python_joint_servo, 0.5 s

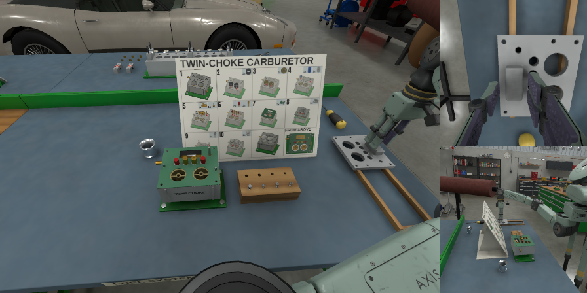R joints 65 103 -83 58 98 -103 -21, 752 -364 927, 0 0 -100, -28 96 0, 38. Torso joints 584. Base. Head 13 45. Camera 236 18 1316, 69 15 -70, 22 -98 0
arm.servo_j([1.129, 1.798, -1.442, 1.018, 1.704, -1.800, -0.367])
arm.gripper.move(0.038)
torso.move(0.584)
base.move(0.000, 0.000, 0.000)
head.move(0.220, 0.781)

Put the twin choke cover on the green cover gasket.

arm.servo_j([1.143, 1.788, -1.473, 1.049, 1.717, -1.765, -0.356])
